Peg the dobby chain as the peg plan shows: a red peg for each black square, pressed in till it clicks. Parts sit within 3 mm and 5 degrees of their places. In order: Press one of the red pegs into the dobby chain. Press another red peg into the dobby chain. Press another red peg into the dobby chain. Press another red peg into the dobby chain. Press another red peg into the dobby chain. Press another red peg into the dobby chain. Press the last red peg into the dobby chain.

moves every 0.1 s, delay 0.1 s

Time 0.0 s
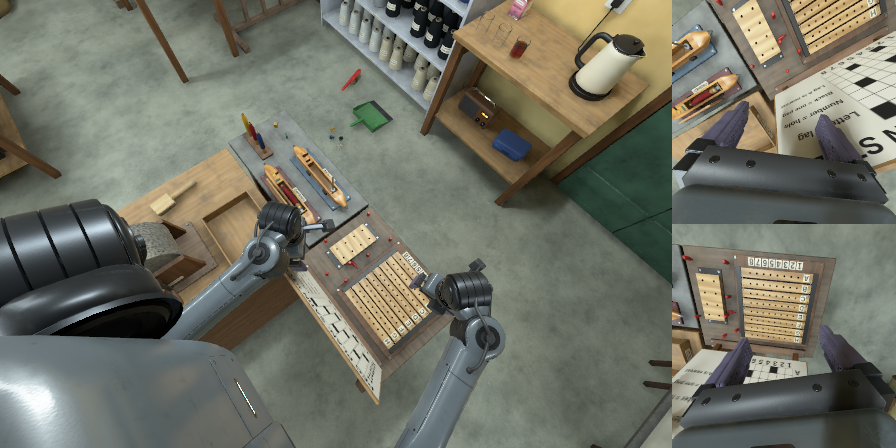C568 R564698277499599510580507440094e525646195 L482694307511599502497503400094e417644240 E553568

hold
R502500497 L496500505
R506500492 L491500512
R512500484 L482500524
R518500477 L473500536
R521500474 L468500542
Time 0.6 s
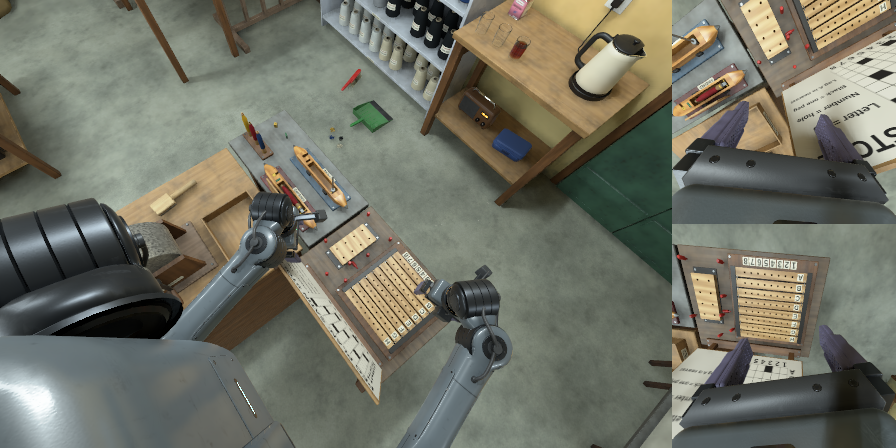C568 R568698271499599510580507440094e524647192 L474694318511599502497502400094e427646238 E553568

R521500473 L466500544
R521500472 L466500544
R521500472 L466500544
R521500473 L466499544
R519501475 L468499542
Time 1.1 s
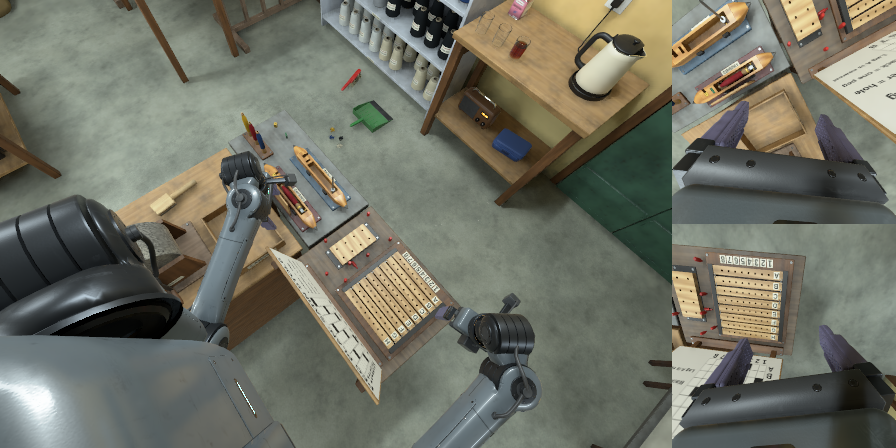C568 R580698256499599511580508440094e521648190 L456694341512599502497502400094e440651253 E553568

R515500480 L475500532
R509500488 L485500519
R504500494 L493500508
R502500498
L500500501
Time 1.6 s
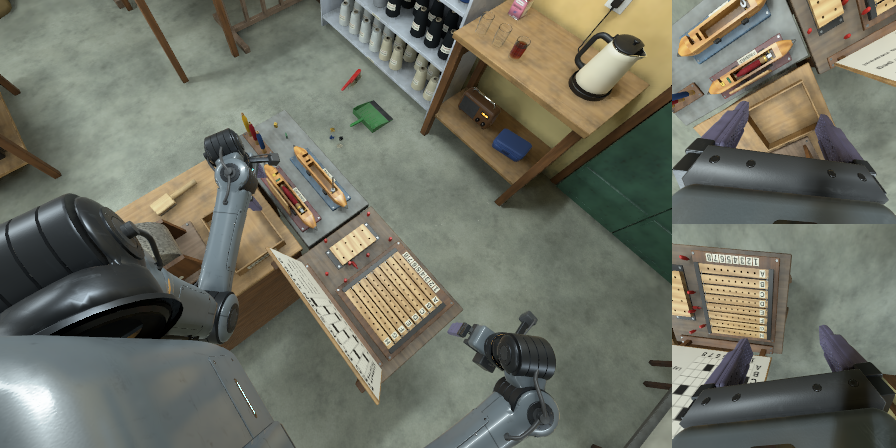C568 R585698249499599511580508440094e521648189 L448694351511599502497502400094e442651262 E553568

hold
hold
hold
Re497502493
hold
Re497502492
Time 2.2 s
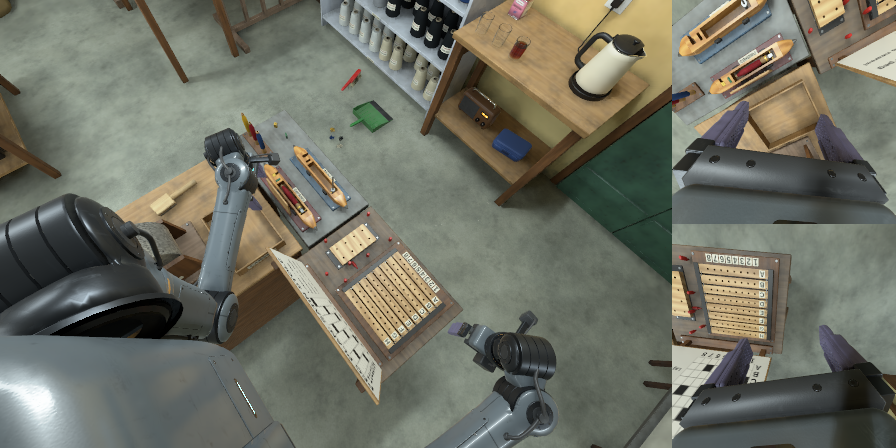C568 R585698249499599510580507440094e520649188 L448694351511599502497503400094e442651262 E553568

hold
Re498502493
hold
hold
hold
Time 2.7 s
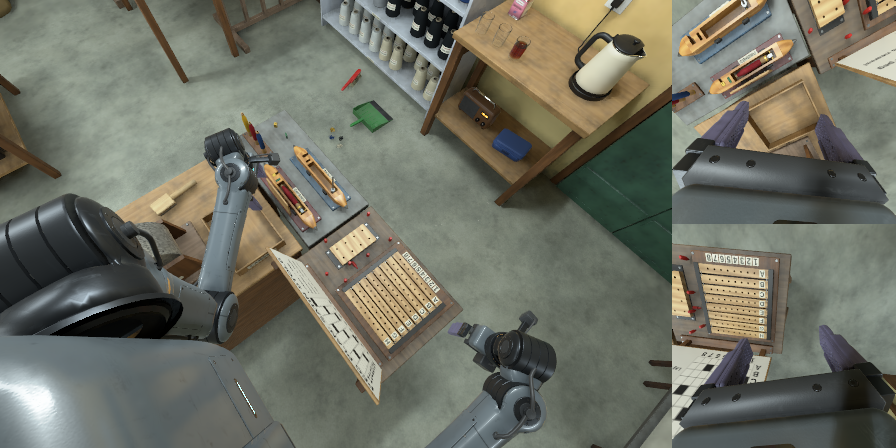C568 R585698249499599510580507440094e519649185 L448694351511599502497503400094e442651262 E553568

hold
B500499503
B500496509
B500493515
L500500499 B500491521
B500488527
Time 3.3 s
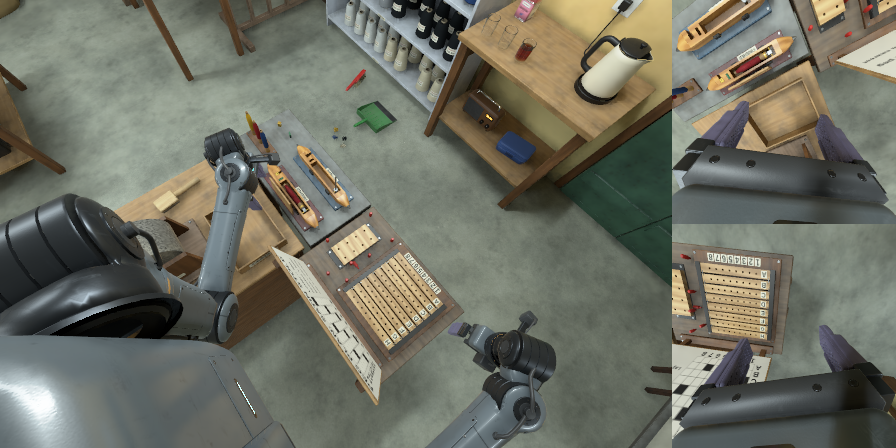C568 R585698250499599510580507441094e521649185 L447694350511599502498503400094e441651260 E553568

B501485534
B501483539
B501481544
B501478550
B501476555
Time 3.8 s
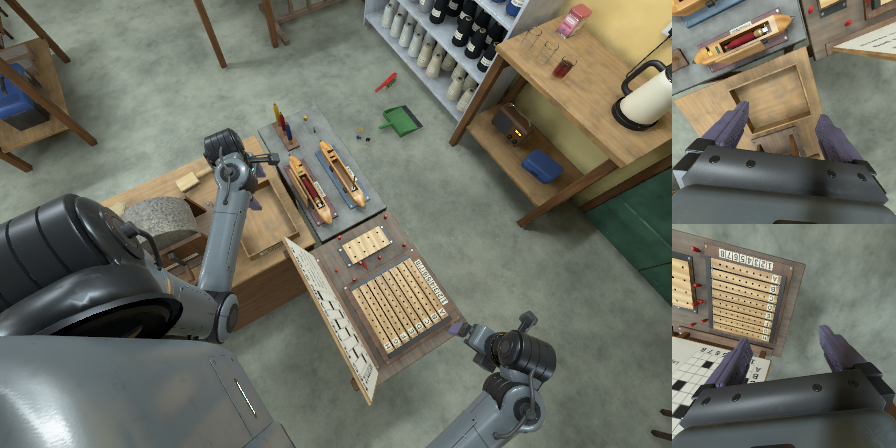C568 R582696257498599510583507444094e522648189 L441692352511599503502503400094e439650261 E553568

B502474559
B502472563
B502471568
B502469571
B502468574
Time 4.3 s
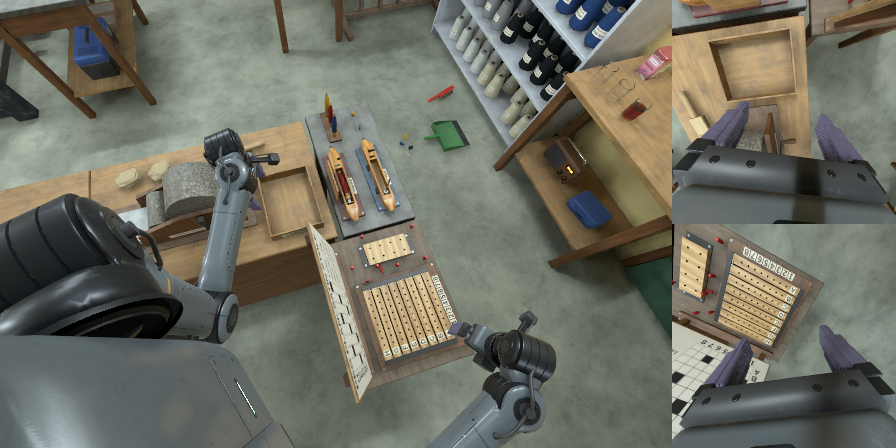C569 R583698253498599510583507445094e524650185 L440694346511599503504502400094e439651254 E553568

B503466577
B503465579
B503465582
B503465583
B503464584
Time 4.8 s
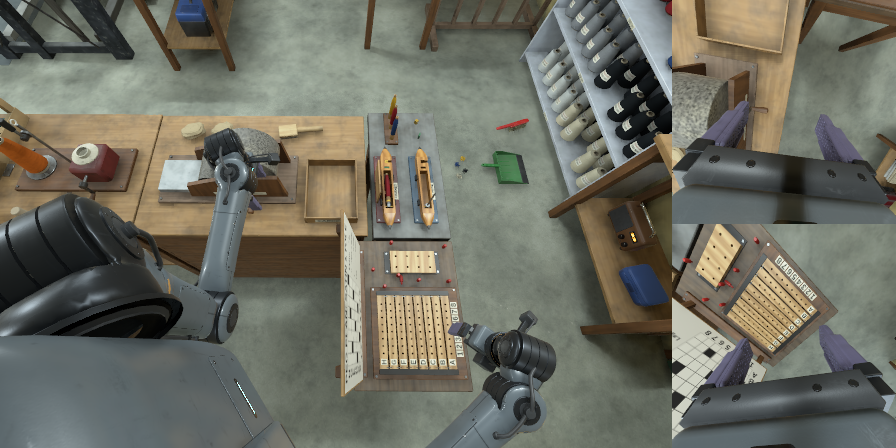C568 R577701255498599510583507445094e518653187 L434697347511599503503502400094e433655256 E553568

B503463584
B503463584
B503463584
B503464583
B503465581
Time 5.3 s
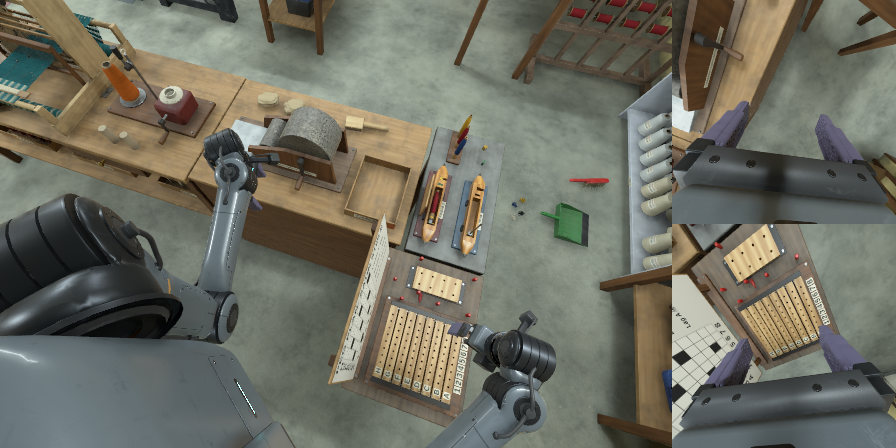C568 R580697259498599510584507446094e522649191 L436693351511599503504503400094e436650259 E553568

B503466579
B503466577
B502467575
B502469572
B502471568
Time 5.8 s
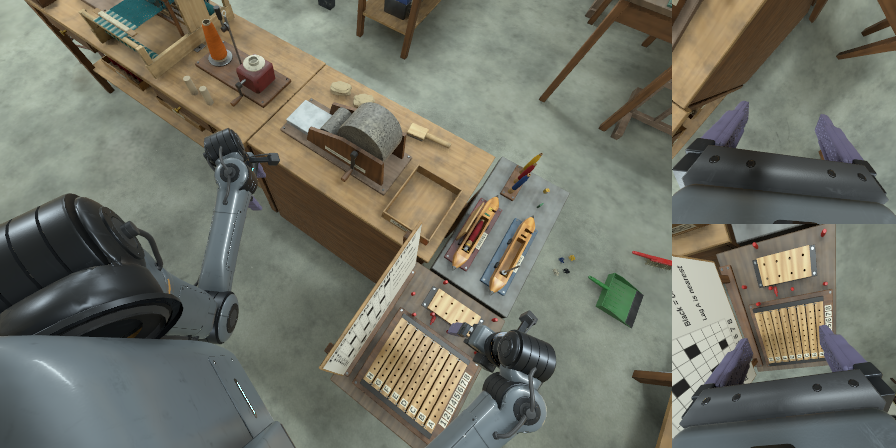C568 R581699255498599510583507445094e522650187 L438695347511599503503502400094e437652256 E553568

B502472564
B502474560
B501476555
B501478551
B501480546
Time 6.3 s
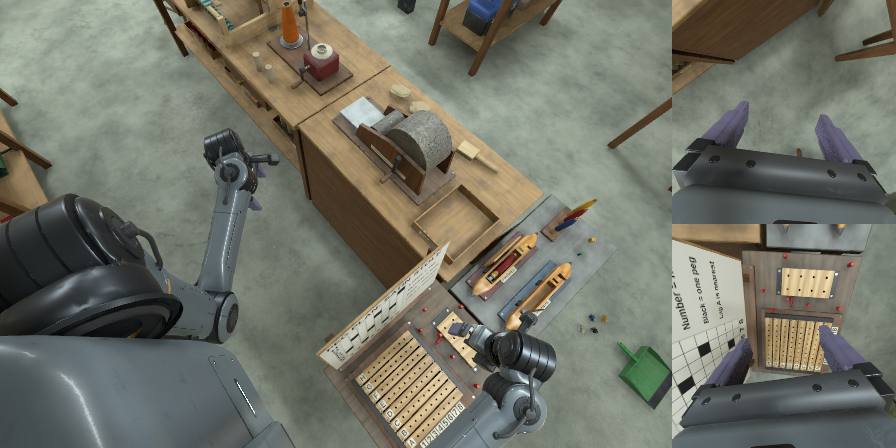C569 R583696253498599510583507444094e522648185 L441692347511599503502503400094e439650256 E553568

B501483540
B501485534
B500488528
B500490522
B500493516
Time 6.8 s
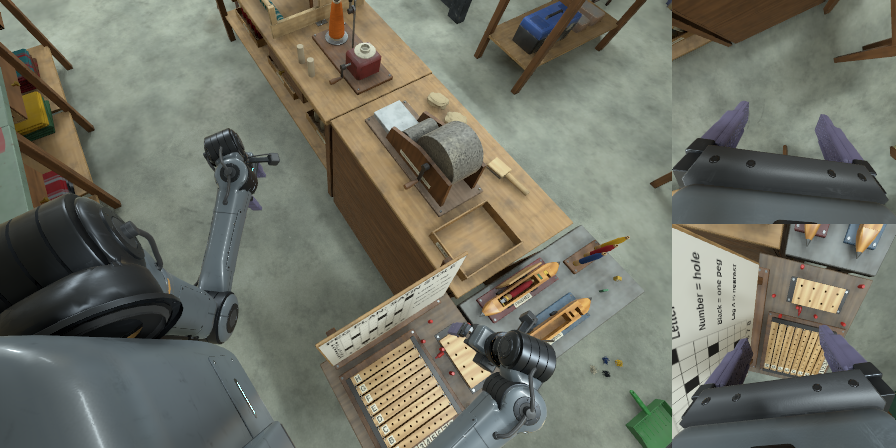C569 R583696251498599510582507443094e520648185 L443693349511599503500503400094e439650259 E553568

B500496510
hold
hold
hold
hold
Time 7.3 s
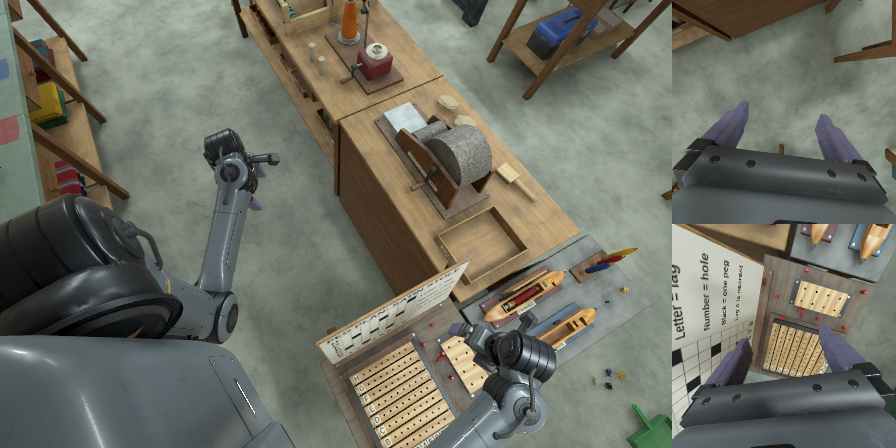C569 R582699252499599510580507440094e517650187 L445695353511599502497503400094e439652264 E553568

hold
R503501501501502498460
R506502502502504495460
R512505504503507491460
R518509507505510488460
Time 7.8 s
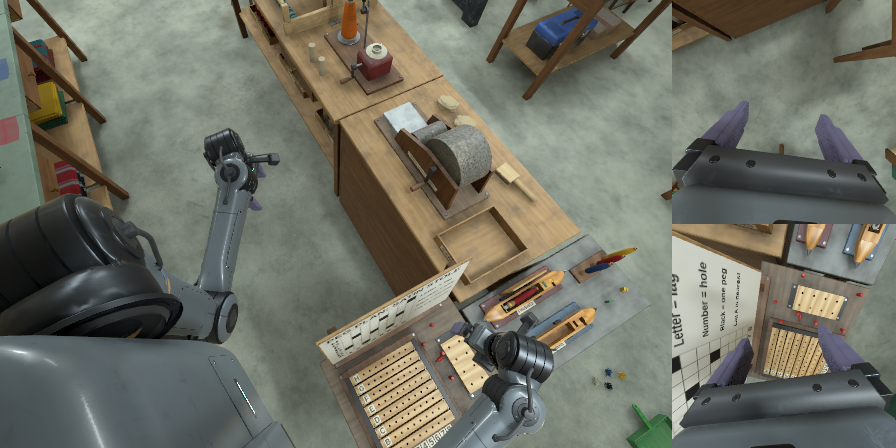C569 R585700253507599513576503436077e520651182 L445695353511599502497503400094e439652264 E553568

R522511508506511487460
R524511509507512487466e539495466
R525511510508512487500
R525511510508511487500
R524511510509510487500
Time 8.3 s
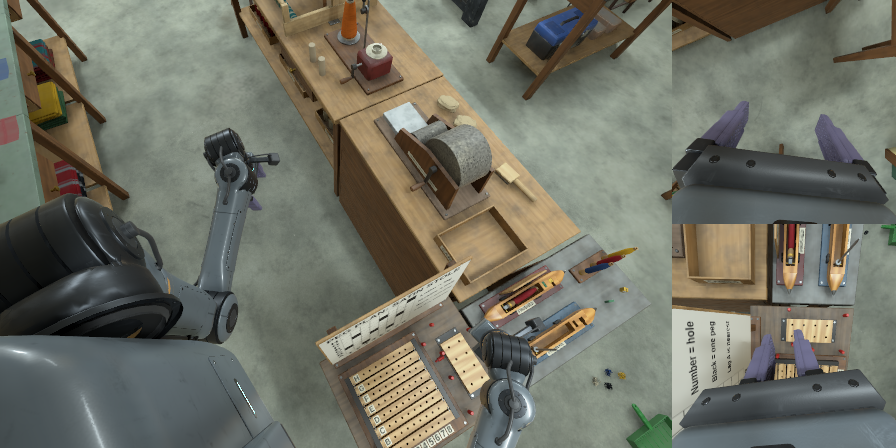C569 R598706258534592520560495420028e540648166 L445695353511599502497502400094e439652264 E553568

R524511509510510487500
R524510508510510488500
R523509508509510488500e512495506
R519507507508508489500
R513505505507506491500
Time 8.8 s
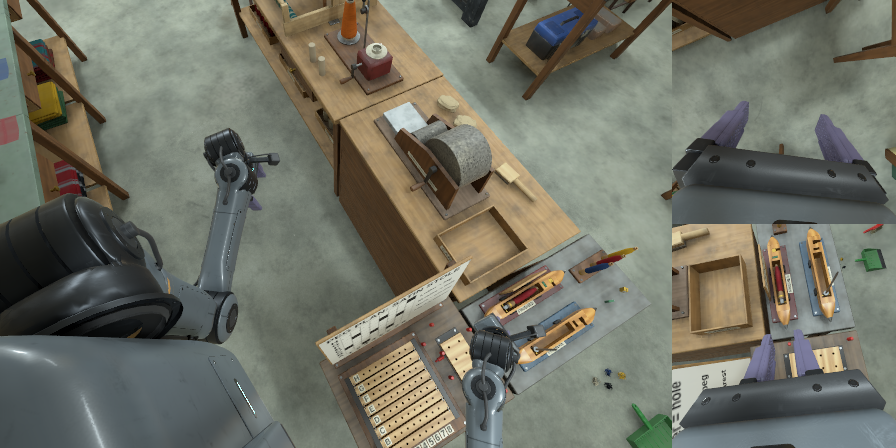C569 R610712262557578526544498410028e550644166 L445695353511599502497503400094e439652264 E553568

R509502503505504494500
R505500502503502497500
hold
hold
hold
E493500
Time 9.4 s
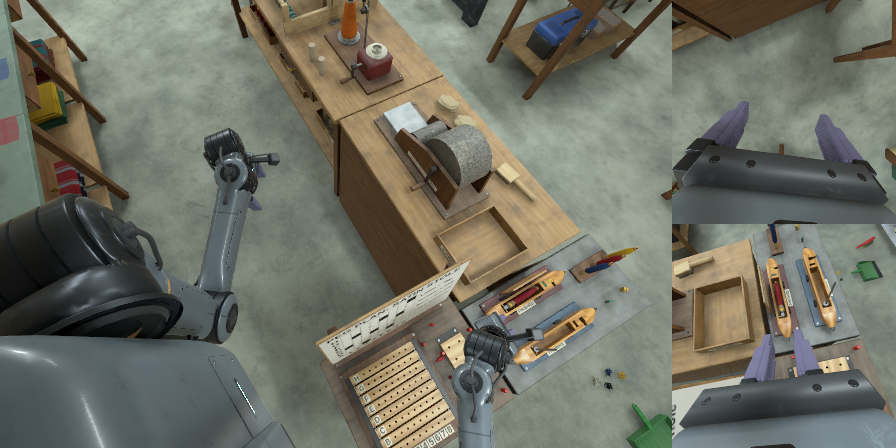C569 R612712263562573528541500409028e551644167 L445695353511599502497503400094e439652264 E553568

E472500
E441500
E408500
E380500
E362499
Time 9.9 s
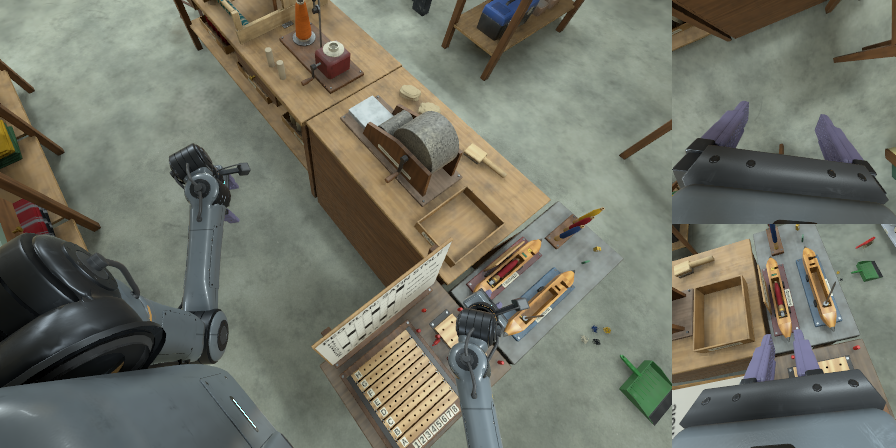C569 R603711274557573537554500416028e557643170 L425694338511599504512503401094e432651249 E537568

E356499
E363499
E382500
E412500
E448500
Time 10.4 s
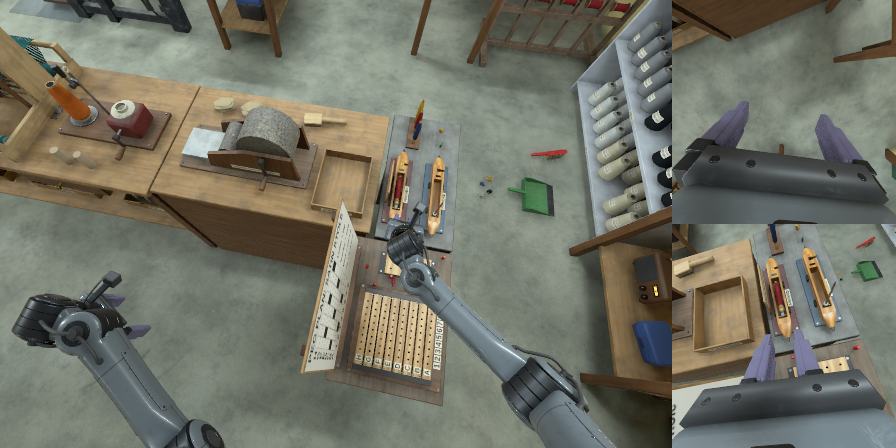C568 R550710342518573566596500474028e585642234 L374693270505599510576503435094e439650209 E495568

hold
hold
hold
hold
hold
hold
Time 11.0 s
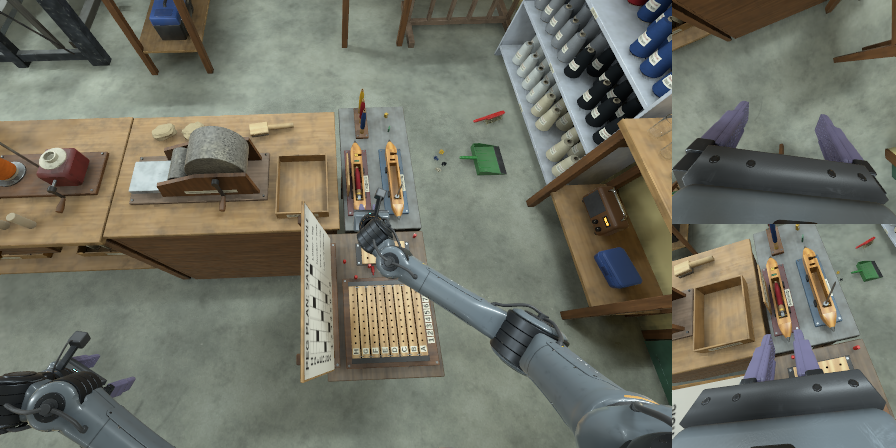C568 R525709344502573568600500497028e585641247 L371692233503599511589503454094e449649188 E488568

R500501500
R500503500 L500503500
R500508500e499508500 L500508500e500508500
R500514500e500516500 L500514500e500516500
R500520499e500521500 L500519500e500521500
R500524500e499521500 L500524500e501521501
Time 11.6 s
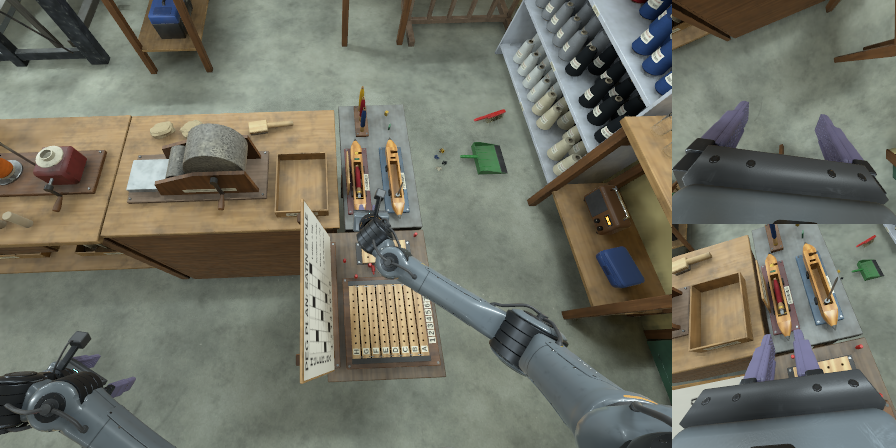C568 R523716345502573568600500497028e583647248 L369698235503599511589503454094e447655190 E488568

R500526500e498521501 L500527500e502521502
R500523500e499521500 L500524500e501521501
R500520500e500521500 L500520500e500521499
R500520500e500521500 L500519500e499521499
R500521500e500521500 L500520500e500521500
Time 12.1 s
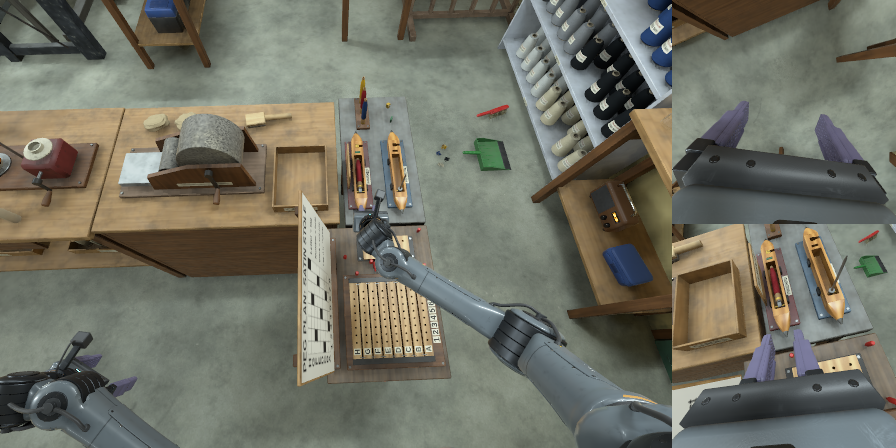C568 R524716346501573568600500499028e585646250 L372698232503599511590503456094e451654190 E488568

R500521500e500521500 L500521500e500521500
R499521500e500521500 L500521500e500521500
R500520500e500521500 L500521500e500521500
R500520500e500521500 L500520500e500521500
R500521500e500521500 L500521500e500521500
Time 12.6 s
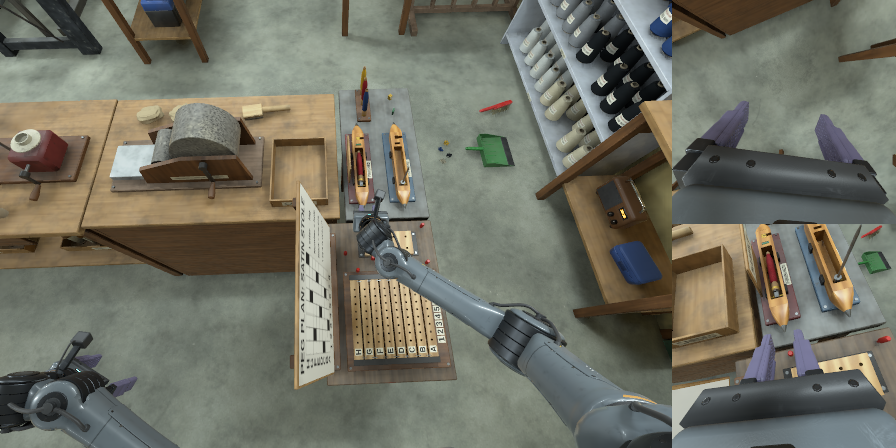C568 R520714351502573568600500498028e580644255 L367697239503599511589503455094e446652196 E488568

R500521500e500521500 L500521500e500521500
R500521500e500521500 L500521500e500521500
R500521500e500521500 L500521500e500521500
R500520500e500521500 L500520500e499521499
R500516500e502520500 L500516500e498521498
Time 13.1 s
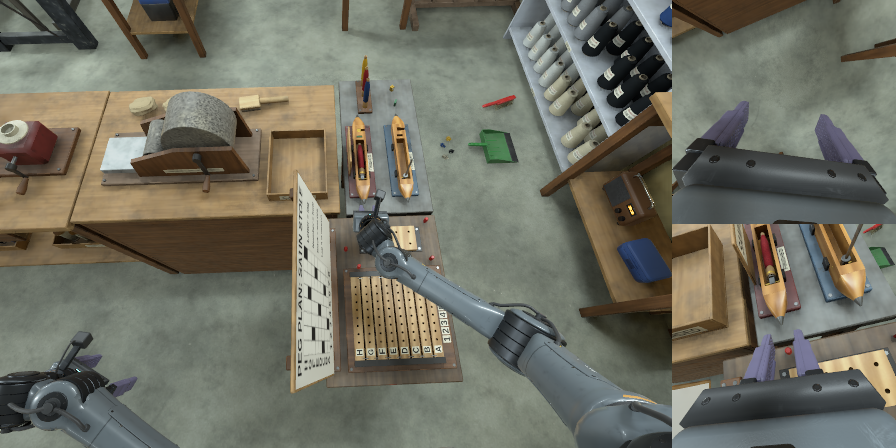C568 R526716348502573568600500496028e584647251 L372699237503599511589503454094e449655193 E488568

R500510500e503516500 L500510500e498517497
R500505500
L500501500
hold
hold
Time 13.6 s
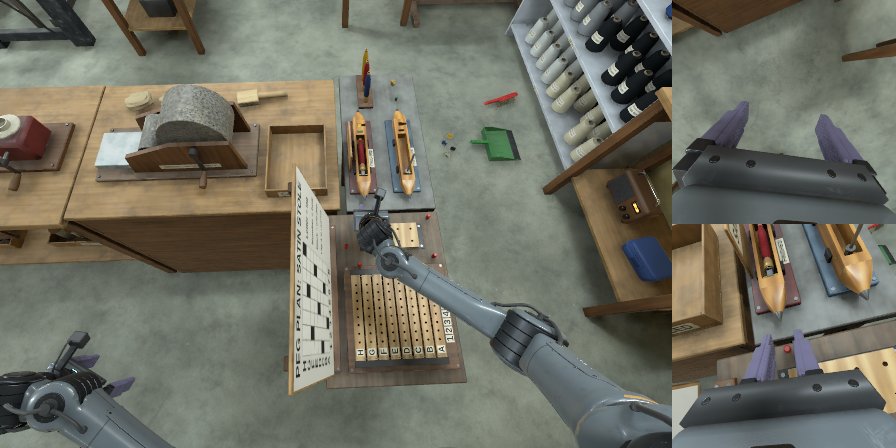C568 R524713346501573568600500498028e584645250 L371695233503599511589503455094e449653190 E488568

hold
R500506499
R500512499
R500515499
R500514499
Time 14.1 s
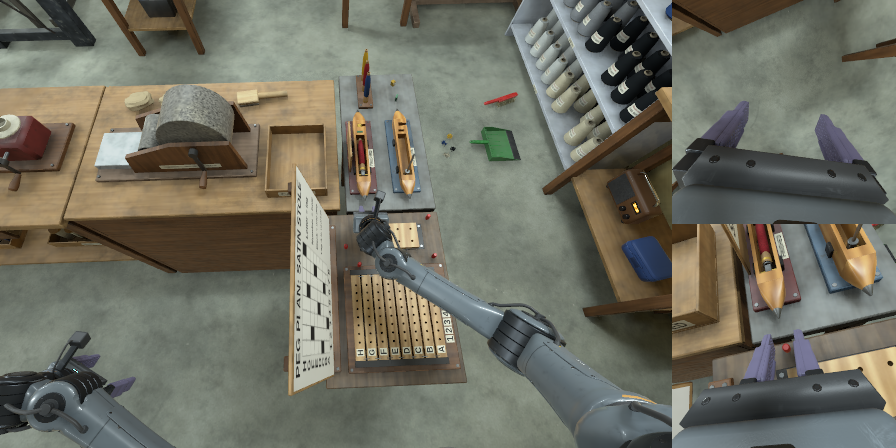C568 R524717346501573568600500498028e583645250 L371696233503599511589503455094e449653190 E488568

R500510500
R500506500
R500503500
hold
hold
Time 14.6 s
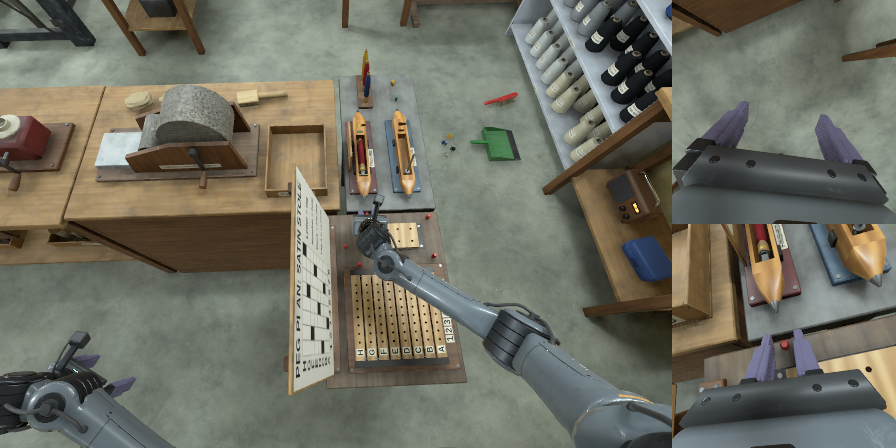C568 R524720346501573568600500498028e581645250 L371696233503599511589503455094e449653190 E488568

R500500500500500500471
hold
hold
hold
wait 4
R500484500
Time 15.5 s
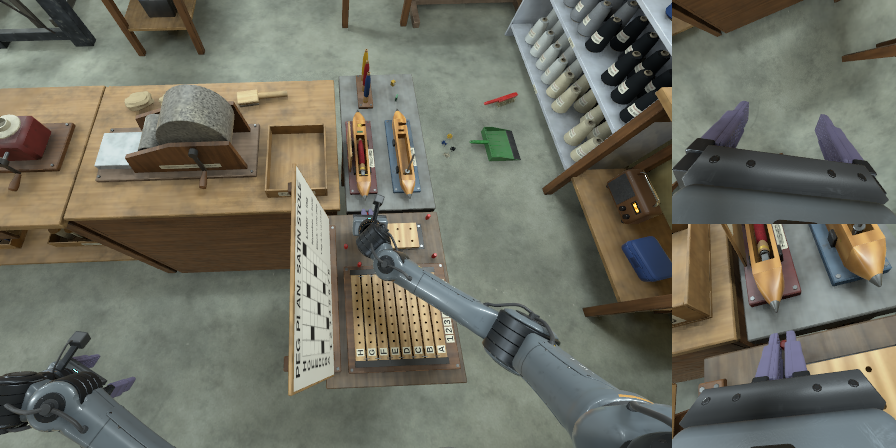C568 R524720346501573568600500498010e581645250 L371696233503599511589503455094e449653190 E488568

R500470499
R500470492499497500500
R497477482499493500500
R494485468499489500500e525499483
R491491457499486500500e527498479
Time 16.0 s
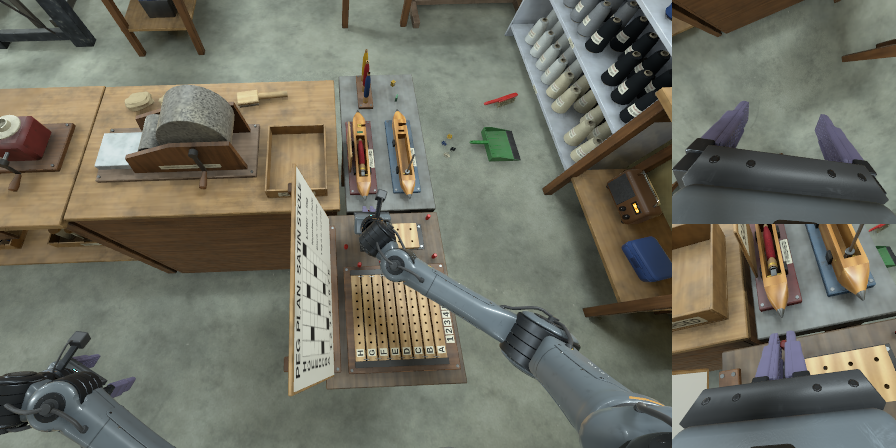C568 R523707340496574567600500505010e593644246 L371696233503599511589502455094e449653190 E488568

R490496451499485500500e528496480
R491499451499486500500e526494482
R491500452499486500500e524493484
R491501452500485500500e522493486
R490501452501485500500
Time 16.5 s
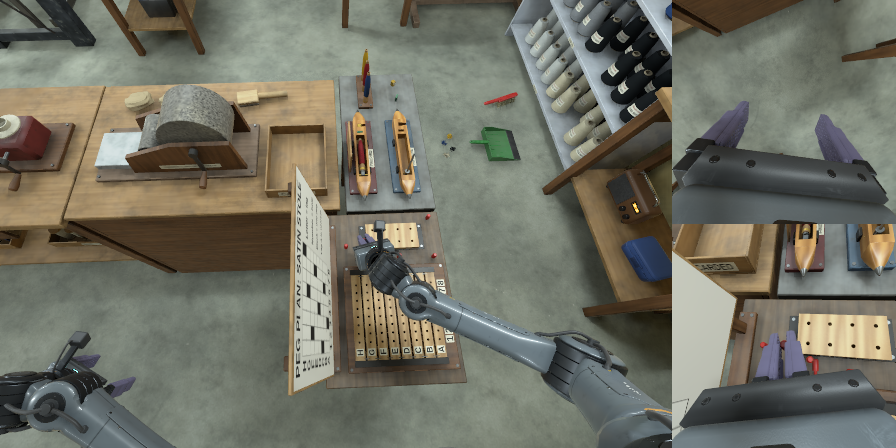C568 R518706314479575563595500532010e607641237 L371696233503599511589502455094e449653190 E488568

R491501453501485501500
R492503458501486501500
R494506466501487501500
R496510478501490501500
R497511489500493501500
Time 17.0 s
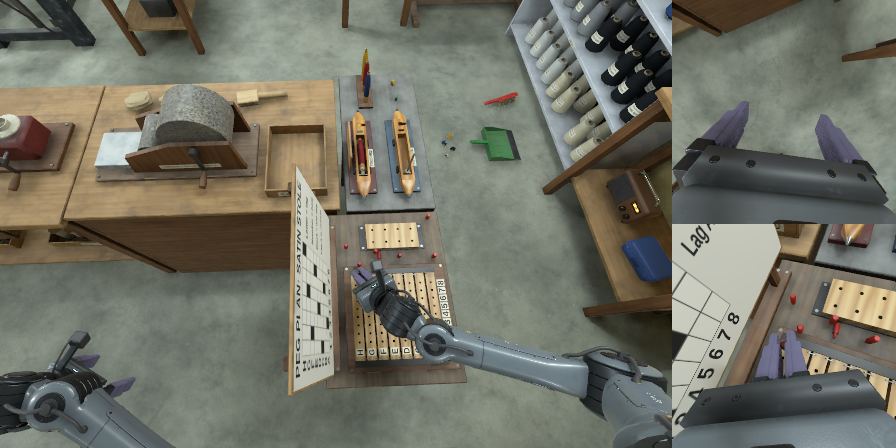C568 R514708291462573556583500556010e614637232 L371696233503599511589502455094e449653190 E488568

R499510496500497500500
R500508499
hold
R500502500
R500502501
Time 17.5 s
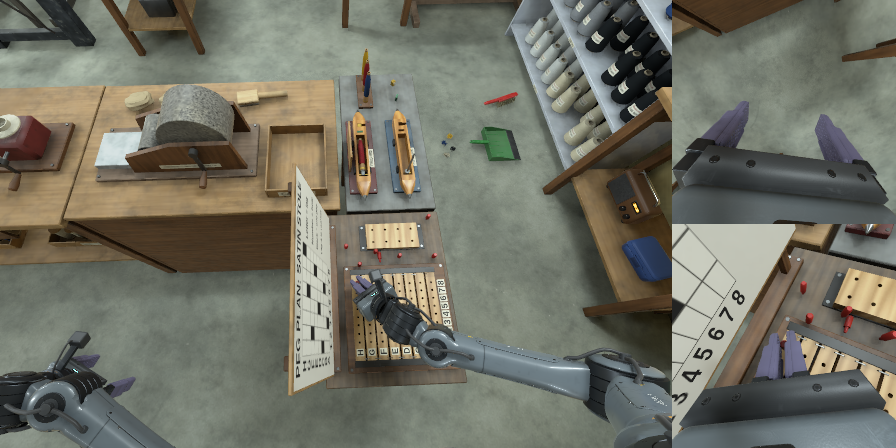C568 R514712290460573555581500559010e614637232 L371696233503599511589503455094e449653190 E488568

R500502500
R500501500
R500501500
hold
hold
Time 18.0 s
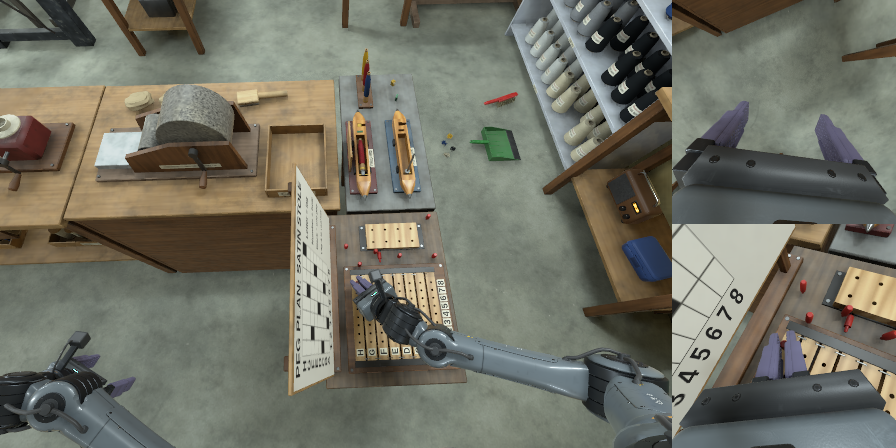C568 R514712290460573555581500559010e614637232 L371696233503599511589503455094e449653190 E488568

R500502500
R500504501
R499505501
R499505500
R500504500
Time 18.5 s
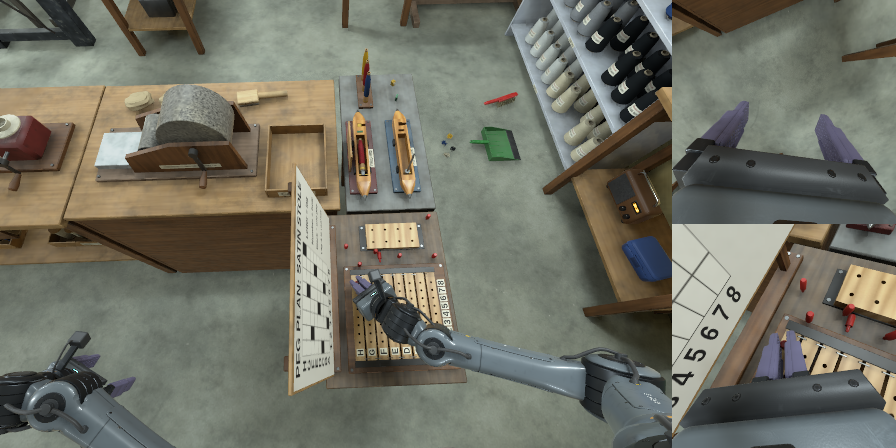C568 R513714290460573555581500559010e613638232 L371696233503599511589503455094e449653190 E488568

R500503500
hold
hold
R500505500
R500509500
R500510500
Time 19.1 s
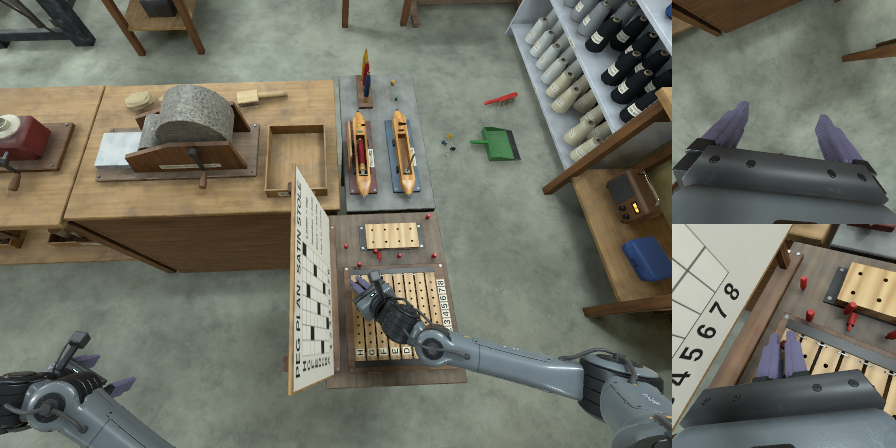C568 R513716290460573555581500559010e612638232 L372696233503599511589503455094e449653190 E488568

R500510500
hold
hold
R500502500
R500499500
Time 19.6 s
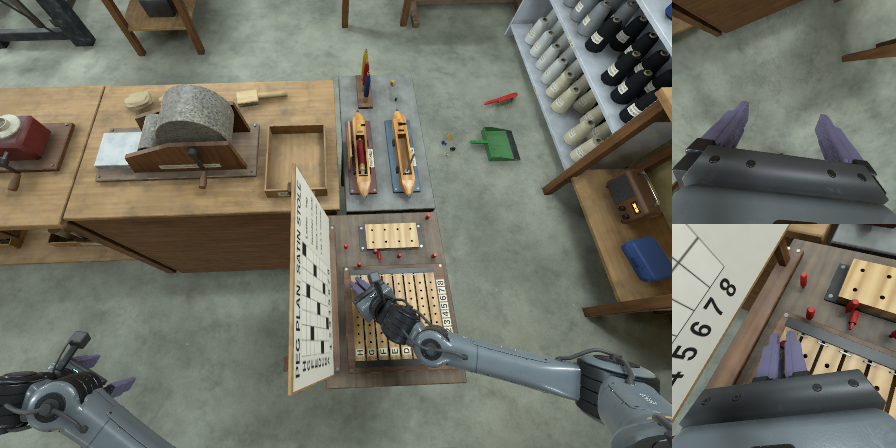C568 R513717290460573555581500559010e612639232 L371696233503599511589503455094e449653190 E488568

hold
hold
R500498500
hold
R500498500500500500511
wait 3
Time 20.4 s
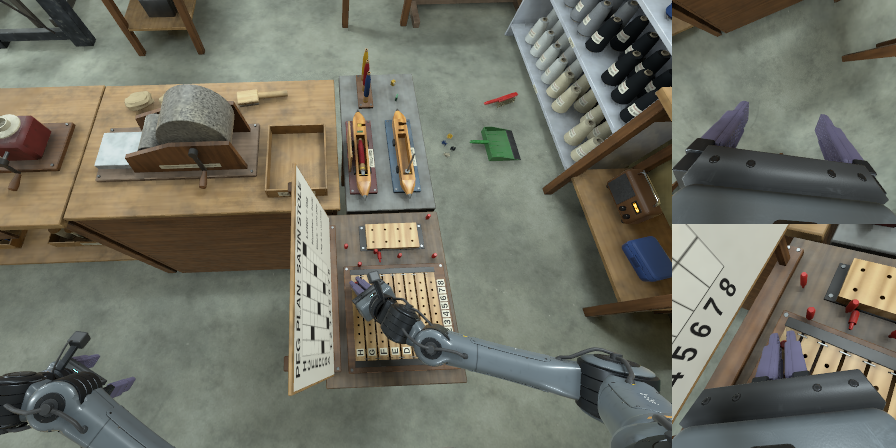C568 R513717290460573555581500559011e612639232 L371695233503599511589503455094e449653190 E488568

hold
hold
R500500500
R500494500
R500487501
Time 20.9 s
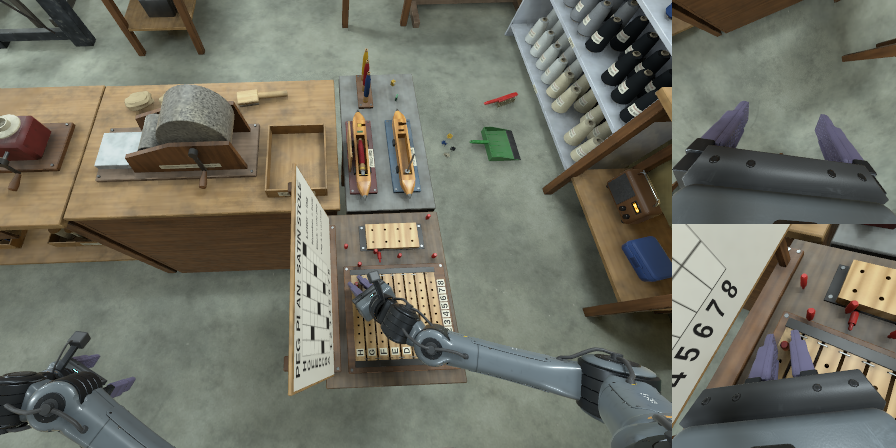C568 R513715290460573555581500559021e612638232 L371696233503599511589503455094e449653190 E488568

R499486506500502500500
R497489514499505500508
R493493527499507500500
R491495537499508499500e480510510
R491498542499509499500e475511511
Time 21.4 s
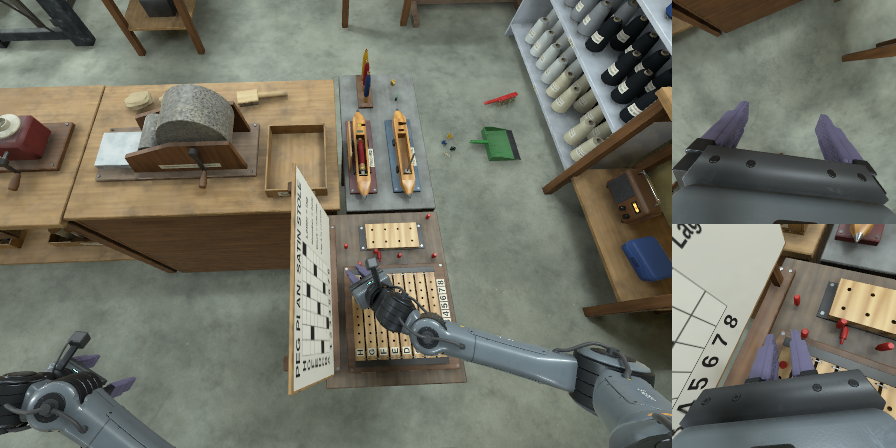C568 R511710301466574558586500551028e608640236 L371696233503599511589503455094e449653190 E488568

R491500541499509500500
R492501537499509500500
R494502531499509499500
R496504519499507499500
R498505510500504500500
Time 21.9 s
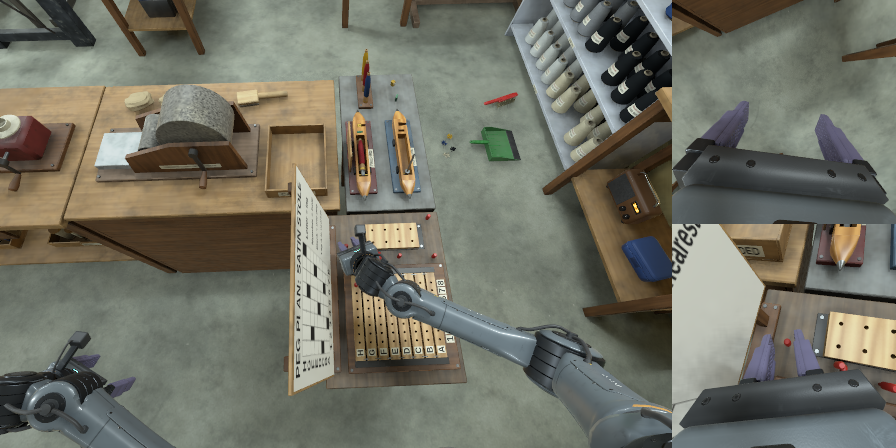C568 R507711319476576561593500537029e595644242 L371696233503599511589503455094e449653190 E488568

R500505503
R500504501
R500502500500500500500
R500501500
hold
hold
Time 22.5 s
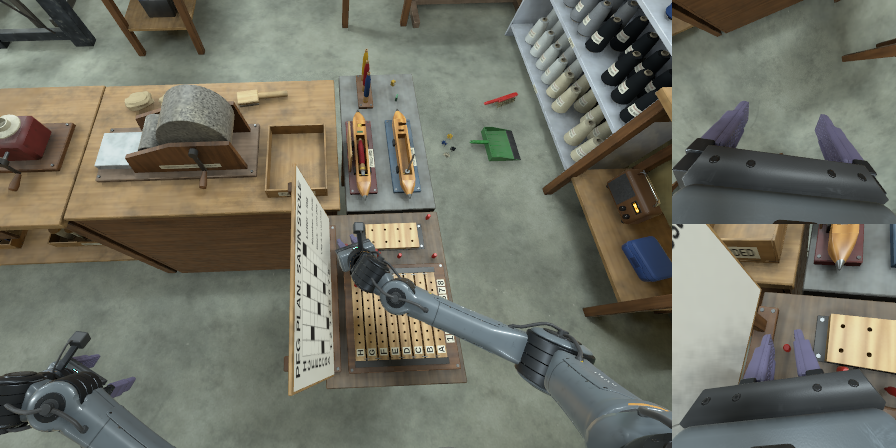C568 R507713320477575561594500535029e594645242 L371696233503599511589503455094e449653190 E488568

hold
R500506500
R500513500
R500515500
R499514499
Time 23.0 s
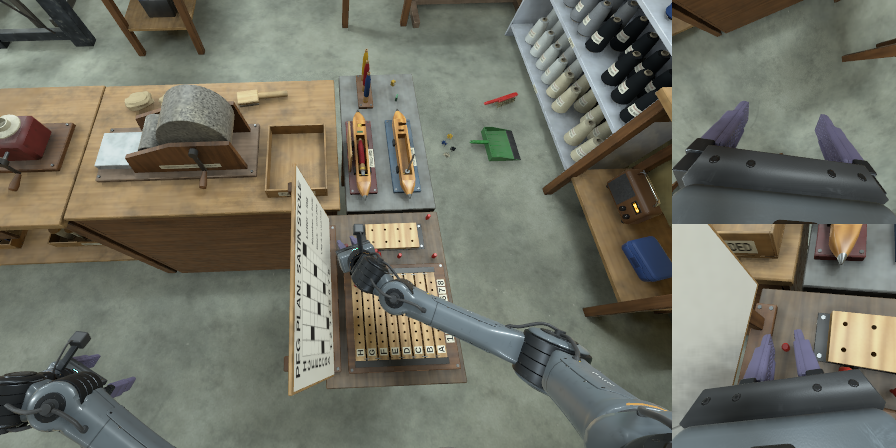C568 R507717320477575561594500535029e592645242 L371696233503599511589503455094e449653190 E488568

R499510499
R500506500
hold
R501501500
R500500500500500500471
hold
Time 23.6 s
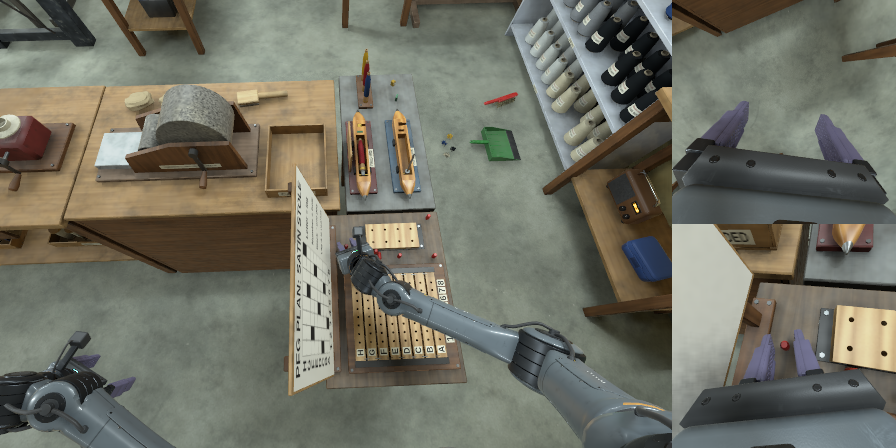C568 R507720320477575561594500535029e591646242 L371696233503599511589503455094e449653190 E488568

R500500500
hold
hold
hold
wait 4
R500485500
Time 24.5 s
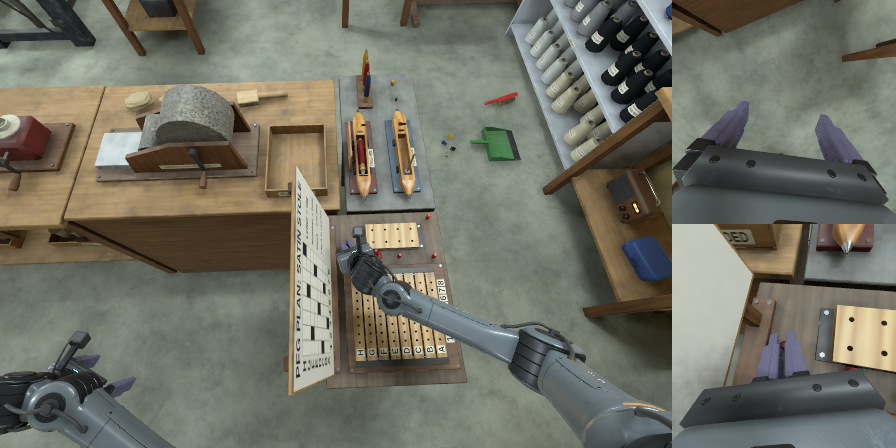C568 R507720320477575561594500535010e591646242 L371696233503599511589503455094e449653190 E488568

R501470498e511497498
R503469492500498500500e516496495
R505476482500496500500
R510484469500494500500
R514491458499492500500
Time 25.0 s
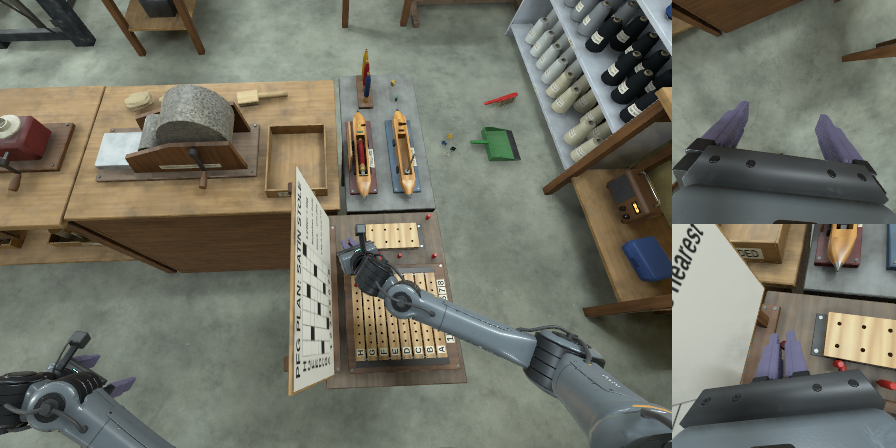C568 R508707314474575560592500539010e602643239 L371696233503599511589502455094e449653190 E488568

R515496453499491500500
R515499452500491500500
R515501452500492500500e527486481
R515501453500492500500
R513503457501492500500
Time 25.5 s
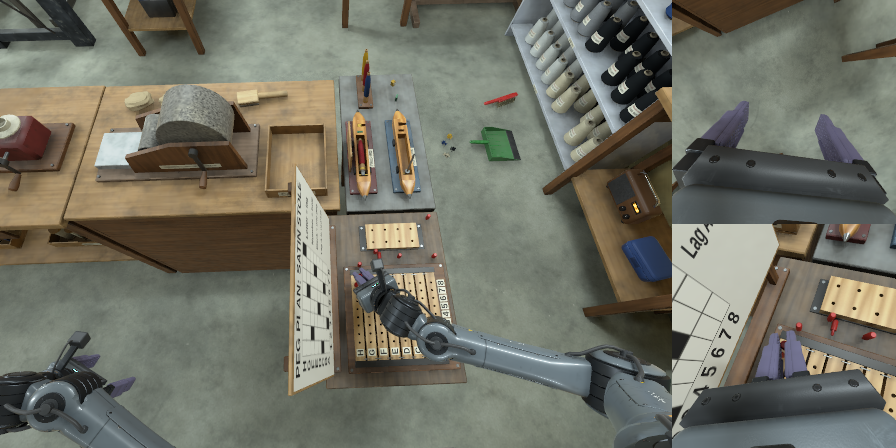C568 R517706288465576555585500553010e618635230 L371696233503599511589502455094e449653190 E488568

R512506463501492500500
R508510475500494500500
R504511487500496500500
R501510496
R500508498
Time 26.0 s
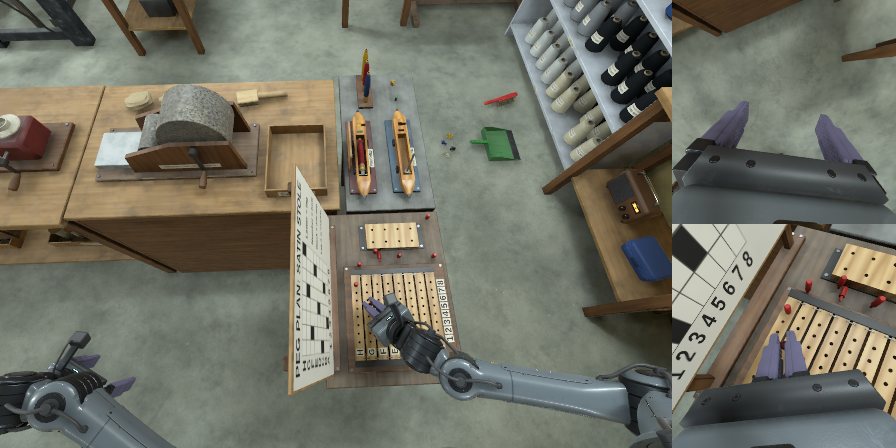C568 R522710274459575551578500562010e623631227 L371696233503599511589503455094e449653190 E488568

R500505499
R500502500
hold
hold
hold
R500503500
